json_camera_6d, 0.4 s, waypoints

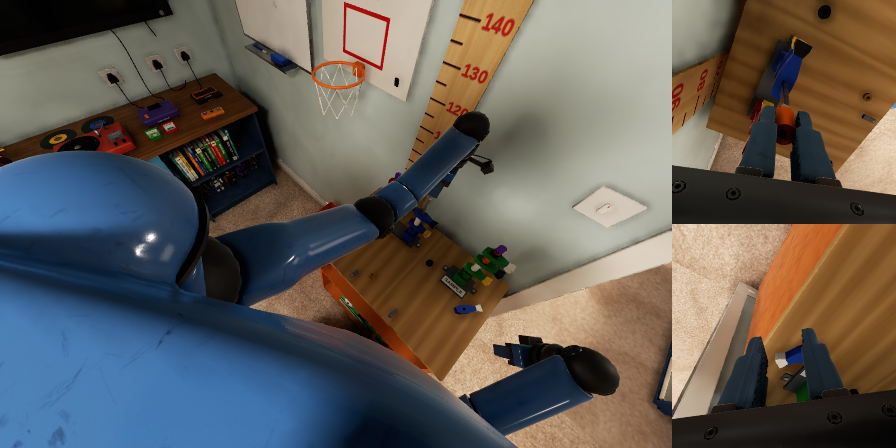R 473 354 628, 2 37 93, -99 -10 6, 34. L 319 -107 724, 0 53 85, -55 71 -44, 18. Base. Camera 1593, 0 -53 -85
{"right": {"position": [0.473, 0.354, 0.628], "rotation": [-0.111, 0.923, -0.369, -0.994, -0.096, 0.059], "gripper": 0.034}, "left": {"position": [0.319, -0.107, 0.724], "rotation": [0.836, 0.464, -0.292, -0.548, 0.711, -0.441], "gripper": 0.018}, "base": [0.000, 0.000, 0.000]}

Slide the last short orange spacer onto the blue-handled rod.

{"right": {"position": [0.473, 0.354, 0.628], "rotation": [-0.111, 0.923, -0.369, -0.994, -0.096, 0.059], "gripper": 0.034}, "left": {"position": [0.319, -0.092, 0.747], "rotation": [0.836, 0.464, -0.293, -0.548, 0.710, -0.441], "gripper": 0.000}, "base": [0.000, 0.000, 0.000]}
